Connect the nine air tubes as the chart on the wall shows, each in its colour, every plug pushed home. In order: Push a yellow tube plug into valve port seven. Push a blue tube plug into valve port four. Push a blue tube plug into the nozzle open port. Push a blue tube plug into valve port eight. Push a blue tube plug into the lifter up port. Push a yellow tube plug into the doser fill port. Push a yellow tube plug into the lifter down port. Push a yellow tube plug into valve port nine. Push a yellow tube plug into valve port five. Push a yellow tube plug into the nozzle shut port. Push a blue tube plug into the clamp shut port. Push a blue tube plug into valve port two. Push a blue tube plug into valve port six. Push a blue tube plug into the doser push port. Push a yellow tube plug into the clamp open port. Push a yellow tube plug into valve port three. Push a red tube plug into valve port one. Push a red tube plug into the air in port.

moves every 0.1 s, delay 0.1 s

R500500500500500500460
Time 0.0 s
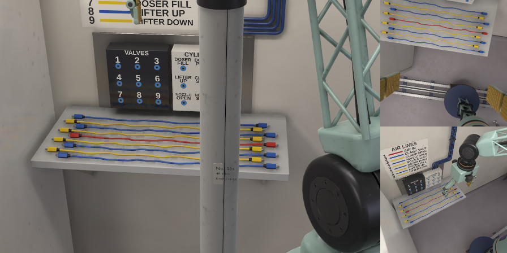C529 R491606565500600500599500490176e537469470

R496504503500498500460
R491509509500495500460
R483517517500491500460
R475524523501487500460
R470529527502485500460
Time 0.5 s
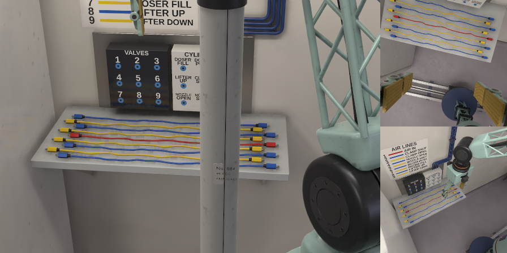C529 R484613572500600500600500503120e531473479

R469531530502484501460
R469531531502483501460
R469531530502483501460
R468531530503483502460
R469531531503483502460
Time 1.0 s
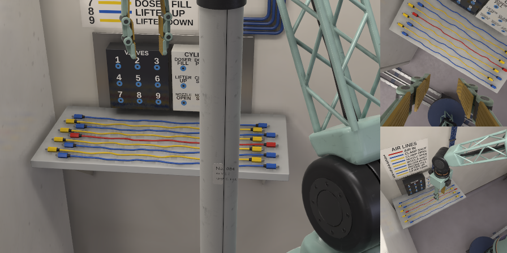C529 R467630588501600501594499534048e517486499

R470531531503484502500
R469531531503484502500
R469530530503483503500
R468530531503483503500
R469531531503484502500
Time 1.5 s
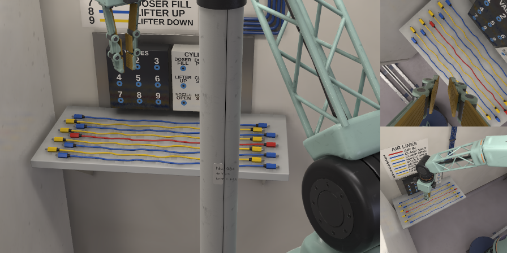C529 R451646606499600502578500562022e504502516

R469531531503484502500
R469531531502483503500
R469530532502483503500
R468531533503483503500
R468531531503484503500
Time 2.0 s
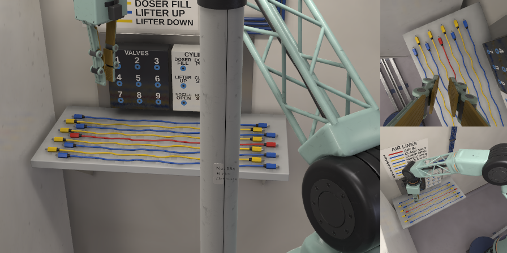C529 R434663623497600501555501584022e492524533

R468530531503484503500
R468531532503484503500
R468532531503484503500
R469532531503485503500
R470532530503487503500
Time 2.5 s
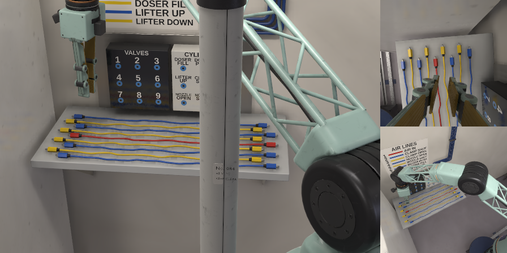C529 R417680640495600500528501596022e481553546

R472532529502488503500
R475530525502490503500
R477527523502492503500
R481523519502494502500
R487518514502496502500
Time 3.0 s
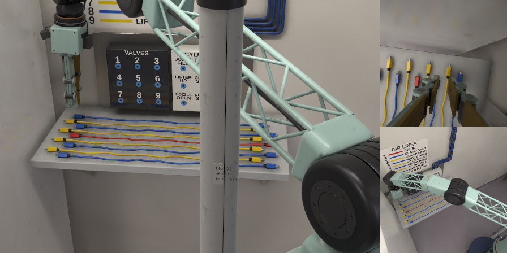C529 R406694651493600499511502599022e475582555

R492511509502498502500
hold
R499500502
hold
hold
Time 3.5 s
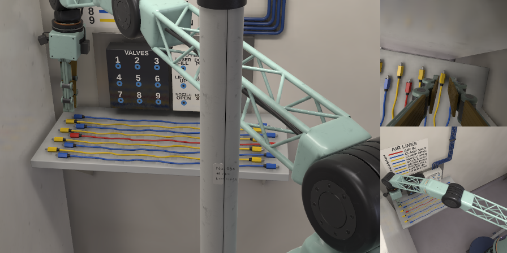C529 R403698654492600500508501600022e473593557

hold
hold
R499499501
hold
hold
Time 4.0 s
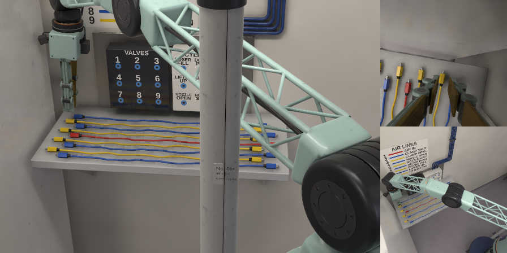C529 R403698655491600500508500600022e473593557

hold
R503511499
R505522497500501500500
R505525497
R504520498501501500500
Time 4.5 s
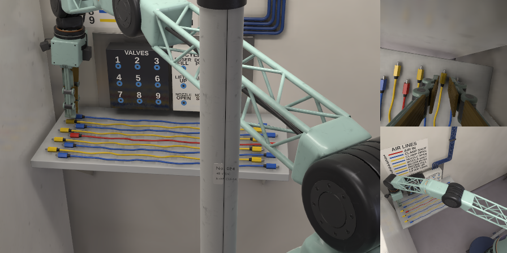C529 R404705654492600500509501600022e473593557

R502514500
R500511500
R500507500
hold
R500504500
